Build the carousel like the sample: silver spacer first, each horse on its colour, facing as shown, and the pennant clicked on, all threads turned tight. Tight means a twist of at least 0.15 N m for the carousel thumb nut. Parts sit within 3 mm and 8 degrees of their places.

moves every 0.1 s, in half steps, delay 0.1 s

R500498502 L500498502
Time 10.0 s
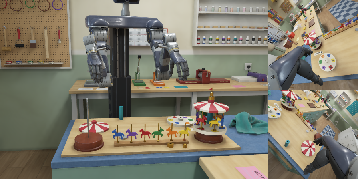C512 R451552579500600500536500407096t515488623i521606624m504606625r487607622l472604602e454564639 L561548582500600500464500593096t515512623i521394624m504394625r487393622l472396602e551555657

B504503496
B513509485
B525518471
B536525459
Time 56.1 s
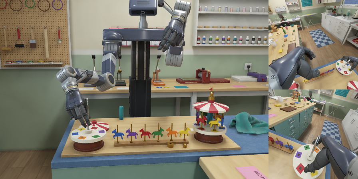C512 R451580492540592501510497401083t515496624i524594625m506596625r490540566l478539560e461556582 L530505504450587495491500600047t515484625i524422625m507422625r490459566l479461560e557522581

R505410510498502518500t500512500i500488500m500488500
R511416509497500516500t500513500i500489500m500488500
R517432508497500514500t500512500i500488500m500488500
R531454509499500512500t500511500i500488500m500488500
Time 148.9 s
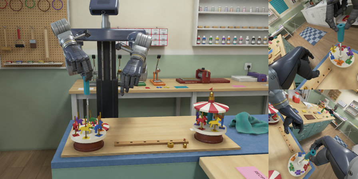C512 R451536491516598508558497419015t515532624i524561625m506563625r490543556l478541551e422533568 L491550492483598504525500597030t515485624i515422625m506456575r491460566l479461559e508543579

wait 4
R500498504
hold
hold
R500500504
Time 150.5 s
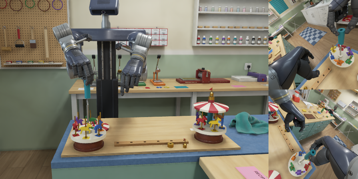C512 R451540492515599506558497418014t515532624i524561625m506563625r490543556l478541551e423537570 L491550493483598504525500597030t515485624i515422625m506456575r491460566l479461559e508543579

R498518502i497490497 L500500502
hold
hold
R498510502500500502500t501516495i499492498m500492497
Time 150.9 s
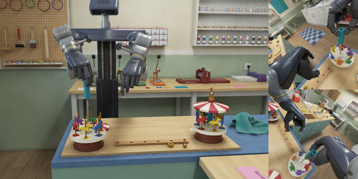C512 R452541492515599506558496418014t516532624i523560625m506563625r490543556l478541551e423538570 L491550493483598504525500597030t515485624i515422625m506456575r491460566l479461559e508543579

hold
hold
hold
R500508502500500504500
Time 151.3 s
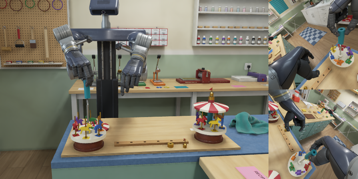C512 R451541492515599506558496418014t516532624i524559625m506563625r490543556l478541551e423538570 L491550493483598504525500597030t515485624i515422625m506456575r491460566l479461559e508543579

R500506502497500506500
R500510502499500506500
R500516502
R498520502
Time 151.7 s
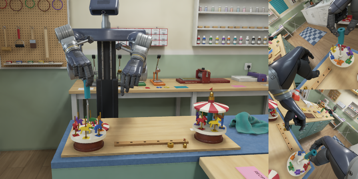C512 R452541492512599504558497418014t516532624i524559625m506563625r490543556l478541551e423538570 L491550493483598504525500597030t515485624i515422625m506456575r491460566l479461559e508543579

R496522502
Rt499516495
R498500504498500500500
R500496504
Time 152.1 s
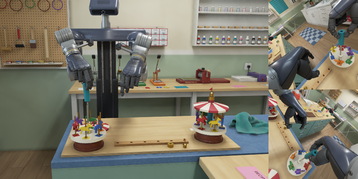C512 R451545492511599505558498418013t515532624i524558625m506563625r490543556l478541551e423540571 L491550492483598504525500597030t515485624i515422625m506456575r491460566l479461559e508543579

hold
R500500502
R500518502
R500538504498500502500
